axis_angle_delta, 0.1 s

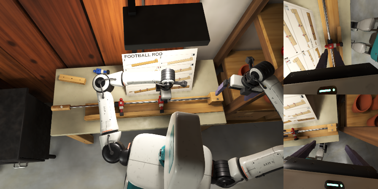R 414 -259 303, 0 0 -100, 0 -100 0, 128. L 398 66 156, 0 0 -100, -97 -26 0, 25. Base. Camera 9 108 1216, 33 6 -94, 19 -98 0

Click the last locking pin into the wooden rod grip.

right position: 0.0 0.0 0.0
left position: 0.0 0.0 3.4; rotation: -0.27 0.95 0.17 0.2; gripper: 5.4
